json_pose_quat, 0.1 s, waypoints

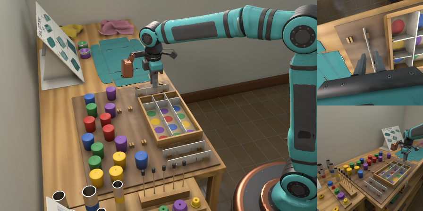R 656 -287 62, 0 0 -100, -37 93 0, 22. Camera 538 885 827, 7 -80 -60, -100 -8 -1
{"arm": {"position": [0.656, -0.287, 0.062], "rotation": [0.002, -0.189, 0.982, 0.001], "gripper": 0.022}}

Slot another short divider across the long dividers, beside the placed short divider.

{"arm": {"position": [0.656, -0.287, 0.042], "rotation": [-0.001, -0.189, 0.982, 0.000]}}
